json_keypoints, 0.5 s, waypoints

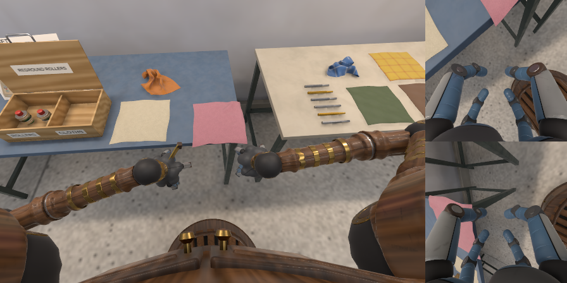R 452 -188 29, 47 0 -88, -62 71 -33, 60, tips 0 -42 178, 38 0 178, 0 38 178, -38 0 178. L 437 144 18, 40 -11 -91, 10 -98 16, 62, tips 0 41 179, 40 0 179, 0 -40 179, -41 0 179. Base. Camera 101 -5 793, 52 -4 -86, -7 -100 0
{"right": {"points": [395.4, -187.7, 135.0, 477.1, -216.4, 42.6, 427.2, -159.2, 15.8], "thumb": [0.0, -41.8, 178.1], "index": [37.8, -0.1, 178.0], "middle": [-0.2, 38.2, 178.2], "ring": [-37.9, 0.1, 178.0]}, "left": {"points": [388.5, 156.7, 126.7, 441.2, 103.4, 24.5, 432.9, 183.6, 11.1], "thumb": [0.0, 40.9, 178.8], "index": [40.2, -0.3, 178.8], "middle": [-0.3, -40.5, 178.8], "ring": [-40.7, 0.4, 179.1]}, "base": [0.0, 0.0, 0.000]}

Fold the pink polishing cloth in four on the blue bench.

{"right": {"points": [453.0, -182.1, 100.0, 552.3, -211.6, 27.0, 508.7, -153.7, -10.3], "thumb": [0.0, -41.0, 179.0], "index": [41.2, -0.1, 179.1], "middle": [-0.2, 40.5, 179.0], "ring": [-41.2, 0.1, 179.1]}, "left": {"points": [433.4, 44.1, 103.5, 527.6, 12.1, 25.0, 486.8, 74.6, -7.3], "thumb": [0.0, 40.4, 178.8], "middle": [-0.3, -39.8, 178.8], "ring": [-40.4, 0.4, 179.1]}}
